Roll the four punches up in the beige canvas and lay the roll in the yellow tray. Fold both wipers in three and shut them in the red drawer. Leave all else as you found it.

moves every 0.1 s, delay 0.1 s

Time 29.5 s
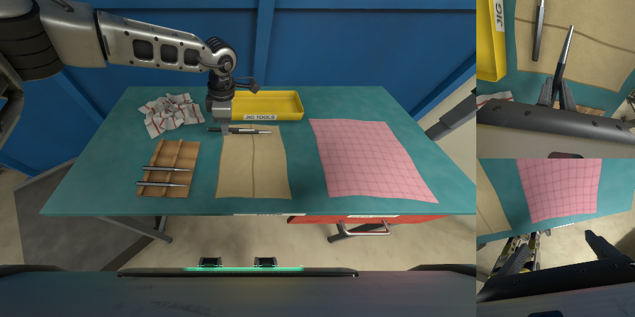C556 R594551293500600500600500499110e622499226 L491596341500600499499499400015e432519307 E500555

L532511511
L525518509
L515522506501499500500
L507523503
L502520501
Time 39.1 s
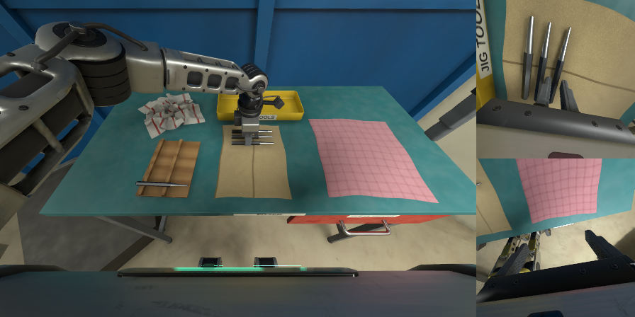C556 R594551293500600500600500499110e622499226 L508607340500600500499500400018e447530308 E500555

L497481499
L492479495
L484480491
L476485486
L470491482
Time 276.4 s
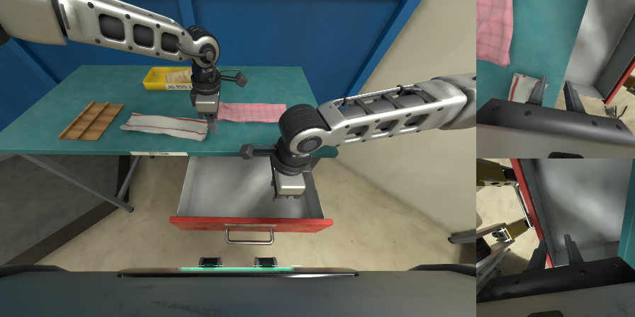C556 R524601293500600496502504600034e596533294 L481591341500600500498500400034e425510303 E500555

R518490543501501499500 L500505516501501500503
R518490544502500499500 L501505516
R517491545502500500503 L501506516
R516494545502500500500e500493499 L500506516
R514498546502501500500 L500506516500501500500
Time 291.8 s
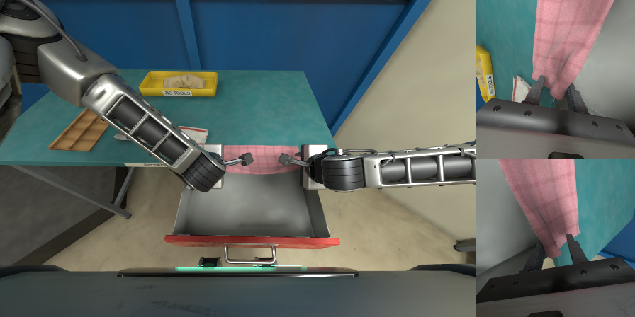C556 R547610319502581559502441581043e614542275 L484609320501581559499559419042e431520307 E500555

R500503500481500500500 L500503500481500500500e485493496
R500502500481500501492 L500503500481500500500
R500503499481500501500 L500503499481500500497
R500503499481500500500 L500502500481500500495
R500503499482500500500 L500502500482500500500
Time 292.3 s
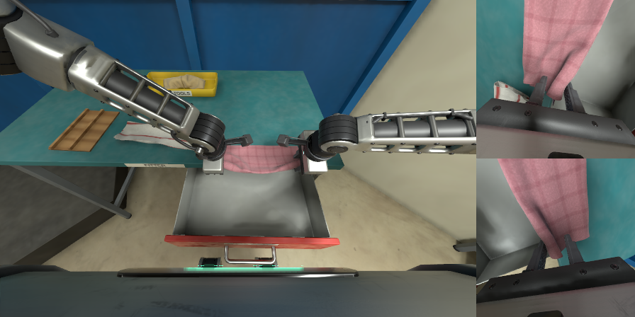C556 R547611319500596528502472596035e612537279 L484611320500596527498527404032e425516305 E500555

R499502499484500500490 L500502500484500500492
R500501500490500500490 L500501500490500500500
R501501502496500500493 L500501502496500500495
R500502503 L500501503
R500502503500500500494 L500501503500500500493
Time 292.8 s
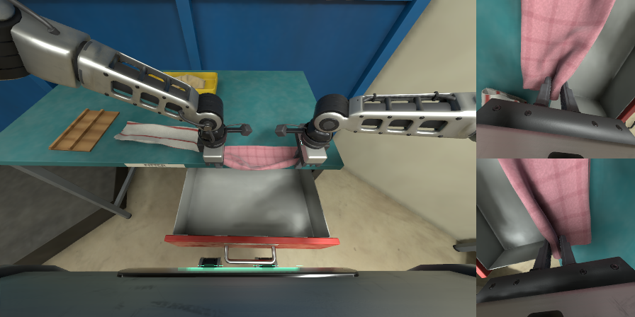C556 R547611319500600509502491600018e608536283 L484611321500600509499509400019e424518305 E500555

R500502503 L500501504
R501502503 L499501504
R501502502
hold
hold
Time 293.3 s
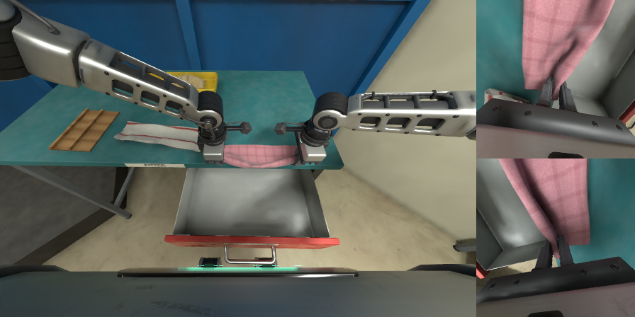C556 R547611321500600509501491600014e608536283 L484611322500600509499509400014e424518305 E500555

R501501502500500500493 L500500502500500500493
R501500503500500500493 L500499504500500500493
R501501502 L500499504500500500494
hold
hold
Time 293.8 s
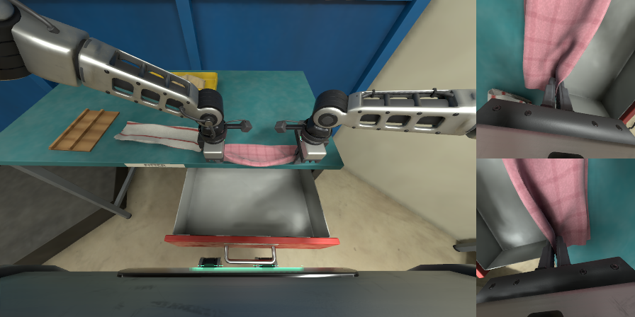C556 R547611322500600509501491600007e608535284 L484610323501600509498509400005e424518305 E500555

R501502500
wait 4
R501494499502501499500e502493499 L498494499502500500500
R501485499504501499500 L498485499504500500500
R500473498506500500500 L498472498506500500500e495477493
R499465496506500500500 L498464496507500501500e494471491
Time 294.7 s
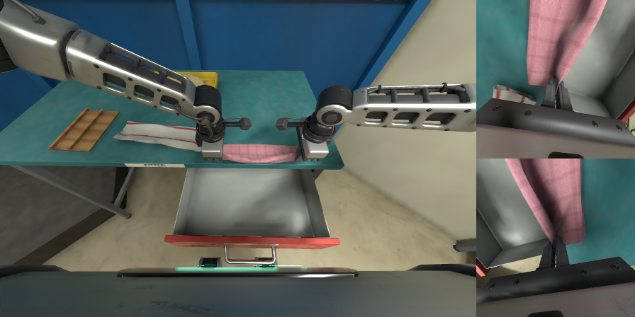C556 R547606321500599513502487599004e608533283 L483606323501599513498513401004e423515304 E500555

R498464490507500500500 L496464491507500501500e492472489
R496471485507500500500 L495471485507500500500
R494485477508500500500 L494485477508500500500
R493501472509500500500 L493500472508500500500
R493519473508500499500 L492518473508500500500
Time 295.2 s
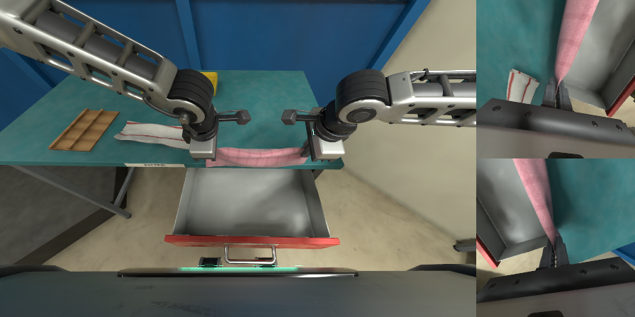C556 R545592313500596527502473596004e612527278 L481592315500596527498527404004e419503299 E500555

R493531478507500499500 L492531478507500500500
R493540484505500500500 L493540484506500500500
R494543490505500501500 L494544490505500500500
R496541496504500500500e491523506 L496542497504500500500e498549509
R497537501503500500500e491518506 L497537501e490552503
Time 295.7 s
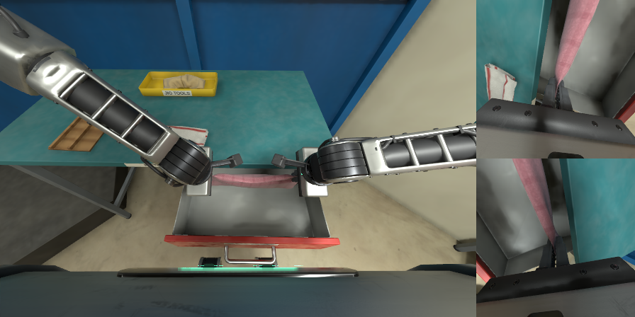C556 R541611304501593537502462593004e610538280 L477611306501593538498538407004e422514303 E500555

R498531504502500500500 L498530503502500500500e493540501
R500524504502500500500 L499524504503500500500
R501513502 L500514503
hold
R500500500
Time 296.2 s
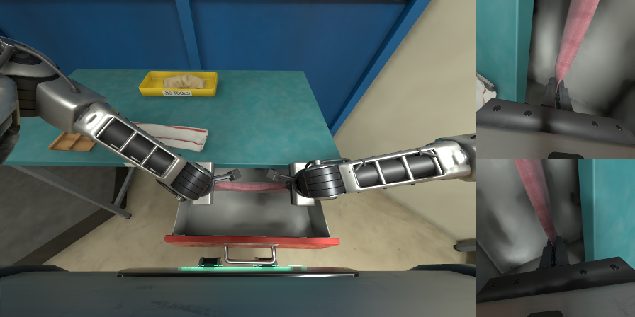C556 R541623306501591541502459591004e607546282 L476623307501591541499541409004e420532304 E500555

hold
hold
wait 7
R500505509 L500505508e495507498
R500509516 L500509515e494512497
R500510517 L500511516e496510498
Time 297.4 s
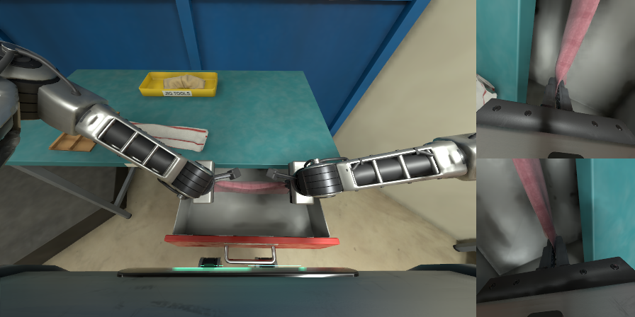C556 R541625308501591541502459591004e607546282 L476625309501591541499541409004e419533304 E500555

R500509513 L500509512e497506499
R500506507 L500506507
R500506501 L500505502
R500506496 L500506496
R500508491 L500508490
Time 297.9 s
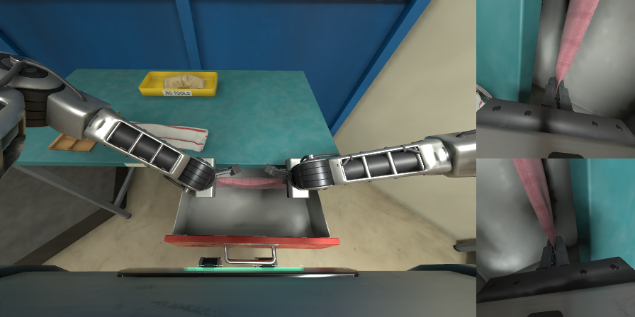C556 R541628312501591540502460591004e605547283 L477628313501591541499541409004e418537303 E500555

R500510486 L500511486
R500513483 L500513484
R500515482 L500515482
R500517482 L500517482
R500518483 L500518482
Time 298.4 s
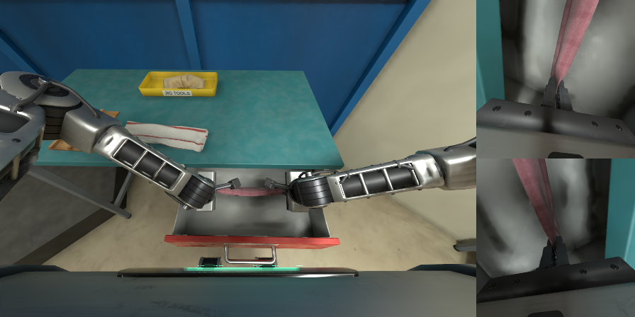C556 R541635304501591540502460591004e605552282 L476635305501591541499541409004e419543303 E500555

R500518484 L500517484
R500516486 L500516487
R500514489 L500515490
R500509494 L500509494
hold
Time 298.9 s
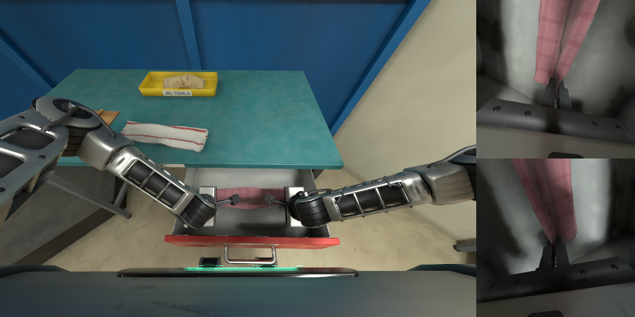C556 R540643297501591541502459591004e604559279 L476643298501591541498541409004e422552301 E500555

hold
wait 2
R500500497498500500500 L500500497498500500500e501496502
R500500494496500500500 L500500495495500500500
R500500493495500500500 L500500494494500500500
R500500493494500500500e500495504 L499501494495500500500e493502497
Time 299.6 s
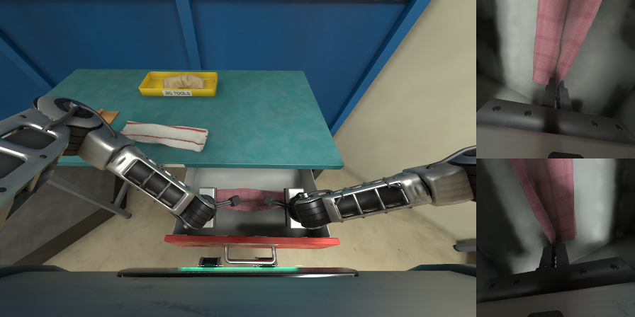C556 R540644296501593538502462593004e604559279 L476644297501593538498538407004e422552302 E500555

R500500493494500500500 L500501494495500500500e491506495
R500501493495500500500 L500500494495500500500e492504496
R500500496497500500500 L500500497497500500500e496501498
hold
L500500500
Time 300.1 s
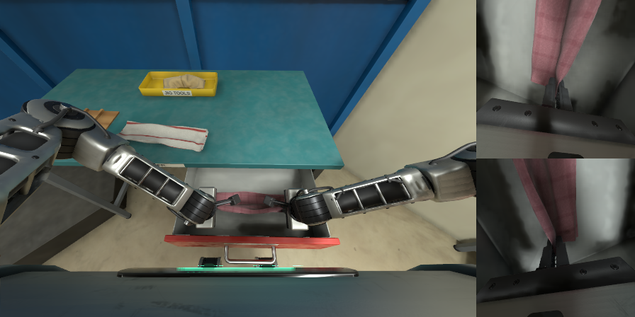C556 R540644293501595530502470595004e604557280 L476644294501595530498530405004e419553300 E500555

hold
R500501499499500500507 L500500499499500500508
R500501496497500500500 L500500496496500500500
R500500493494500500512 L500500493494500500514
R500500492492500500500 L500500491493500500500
R500500491492500500511 L500501490492500500512
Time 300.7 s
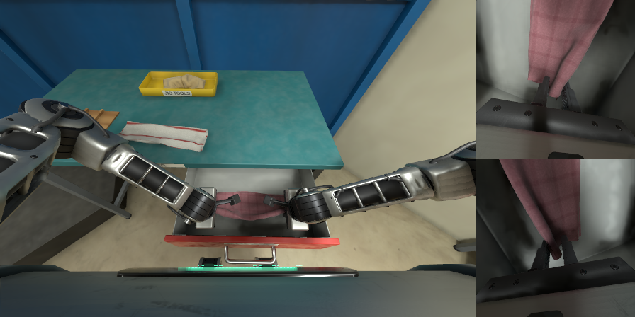C556 R540644291501597525502475597023e604557281 L476644293500597525498525403026e418553300 E500555

R499500491493500500500 L499501490492500500500
R499500491493500500512 L500500490492500500513
R500501492492500500500 L500500491492500500500
R501501492492500500500 L500500492493500500500
L499500495496500500500
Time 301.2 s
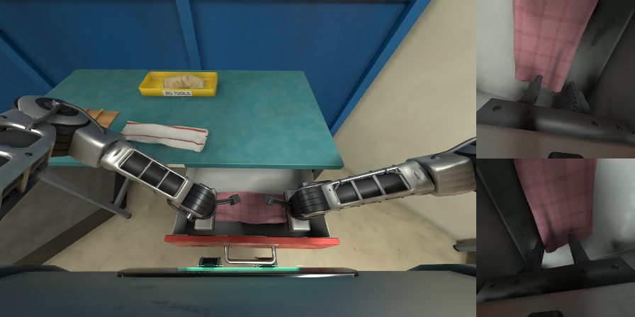C556 R540644286501599511502489599046e603555282 L476644287500599511498511401051e418551300 E500555

R500500498 L500500498
hold
hold
R500492500 L500492500
R500483501 L500483500
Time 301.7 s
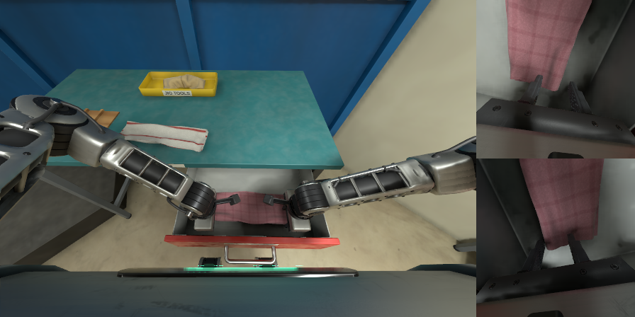C556 R540644285500600507502493600046e603555282 L476644286500600507498507400051e417551300 E500555

R500477502 L500476501
R500476501 L500474501e497480504
R500474501e505484502 L500472501
R500471501 L500470501
R500469501 L500468501
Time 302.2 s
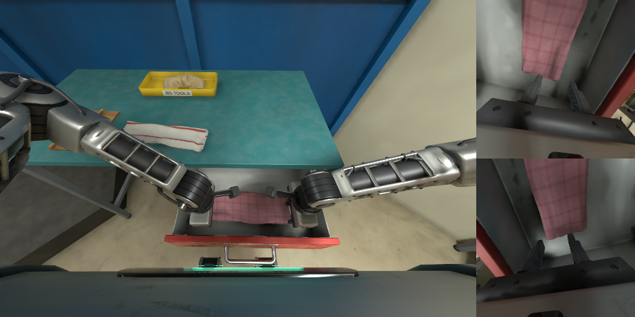C556 R540631286500600508502492600046e606549282 L476630286501600507498507400051e415542302 E500555

R500468501 L500466502
R500466502 L499464503
R498465503 L497463504
R494465505499500500500 L492464507499501501500
R489466508499501500503e492480510 L487466511e479472488
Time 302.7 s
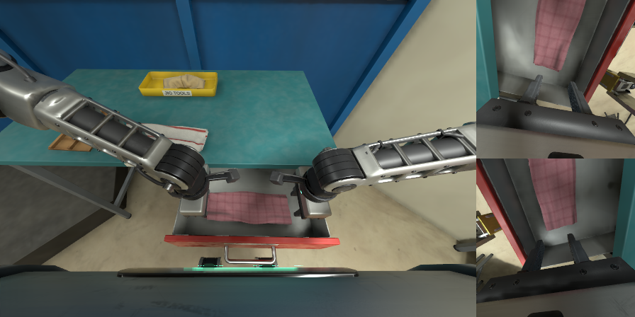C556 R540613287500600507502493600046e609540281 L475611288500600507498507400051e411530301 E500555

R481470512499502500500 L480472517499502500500e473475482
R474476516498502500504 L473480522499502500503e468481477
R469484519498502500500 L468489526498502500500
R466491521499502500500 L467494528498502500500
R464496522499503500500 L466497528499502500500
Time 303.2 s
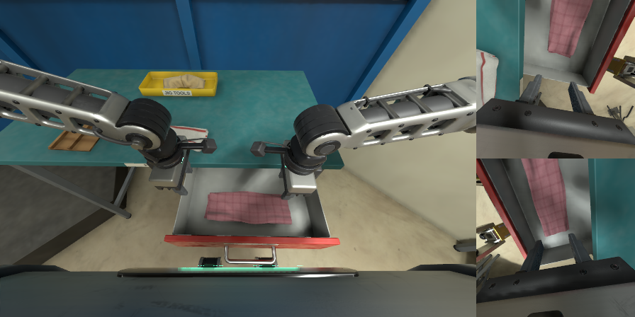C556 R527600295500600505505495600050e600532291 L462600299501600505495505400054e396519291 E500555

R463498522499503500503 L465498528499503501500
R463499522499502501500 L465499528499503501500
R464499522499502501500 L465499528499502500500
R464499522499502500500e466500513 L465499528499502500503
R464498522499502500503e465499511 L465498528499503501500
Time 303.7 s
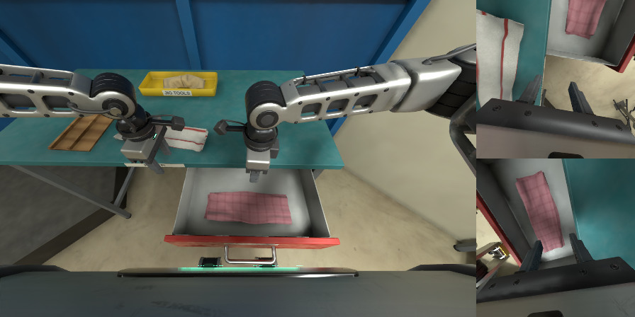C556 R508599307500600502510498599053e581533302 L444599314501600503490503400054e385520280 E500555

R464499521499502501500e464500509 L465499527499503501500
R465500521500503501500 L466500526499502500500
R466500520500502500500 L467501525499502500500
R466501519499502500500 L467502523e500499500
R467504518499502500500 L467504521499502501500
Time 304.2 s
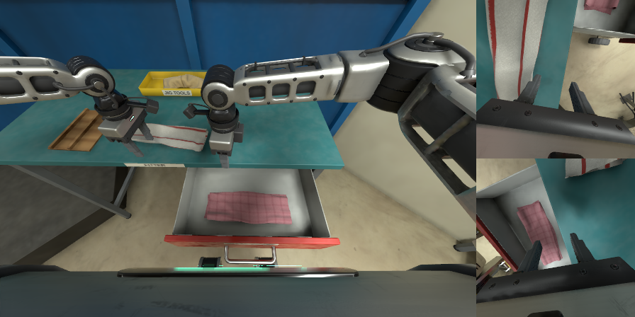C556 R489599318501600500514500599056e562533307 L426599328501600500486500401057e382521275 E500555

R468506517500502501503 L468505521499502500503
R470507516500502501500 L469507518499502500500
R471507515500502501500 L470507517500502500500
R472507514500501500500 L471508515500502501500
R474508513500501500500 L473508514
